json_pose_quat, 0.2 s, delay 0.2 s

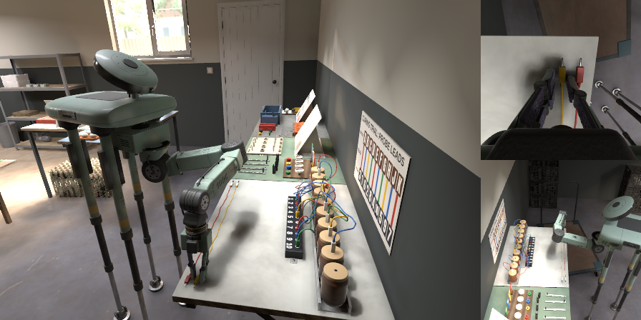R 654 -274 842, 6 -14 -99, -94 -35 0, 20. Base. Camera 1137 -781 1501, -49 79 -38, 86 51 -3
{"arm": {"position": [0.654, -0.274, 0.842], "rotation": [0.043, 0.819, -0.569, 0.065], "gripper": 0.020}, "base": [0.000, 0.000, 0.000]}

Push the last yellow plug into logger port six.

{"arm": {"position": [0.655, -0.275, 0.841], "gripper": 0.000}}
